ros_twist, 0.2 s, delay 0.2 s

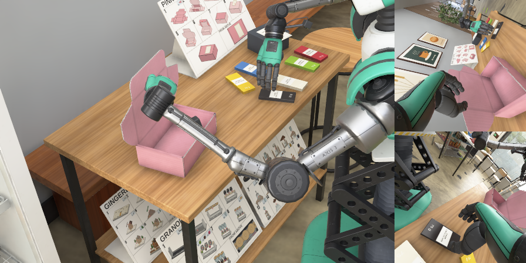R 377 -226 76, 1 -1 -100, 4 100 -1, 64, tips 15 8 124, 21 86 125, 4 86 125, -12 87 122, -27 89 109. L 636 189 242, 52 -35 -78, 17 94 -30, 23, tips 15 -28 124, 21 -65 125, 4 -65 125, -12 -67 122, -28 -68 109. Base. Camera 213 1254 1040, 22 -75 -62, -97 -24 -6

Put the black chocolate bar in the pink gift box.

right_twist: {linear: {x: -0.006, y: -0.003, z: -0.016}, angular: {x: 0.00, y: 0.00, z: 0.00}}
right_gripper: {position: 0.064}
right_thumb: {thumb_x: 0.000, thumb_y: 0.000, thumb_z: 0.000}
right_index: {index_x: 0.000, index_y: 0.000, index_z: 0.000}
right_middle: {middle_x: 0.000, middle_y: 0.000, middle_z: 0.000}
right_ring: {ring_x: 0.000, ring_y: 0.000, ring_z: 0.000}
right_little: {little_x: 0.000, little_y: 0.000, little_z: 0.000}
left_twist: {linear: {x: 0.000, y: 0.000, z: 0.000}, angular: {x: 0.00, y: 0.00, z: 0.00}}
left_gripper: {position: 0.022}
left_thumb: {thumb_x: 0.000, thumb_y: 0.000, thumb_z: 0.000}
left_index: {index_x: 0.000, index_y: 0.000, index_z: 0.000}
left_middle: {middle_x: 0.000, middle_y: 0.000, middle_z: 0.000}
left_ring: {ring_x: 0.000, ring_y: 0.000, ring_z: 0.000}
left_little: {little_x: 0.000, little_y: 0.000, little_z: 0.000}
cmd_vel: {linear: {x: 0.000, y: 0.000}, angular: {z: 0.00}}
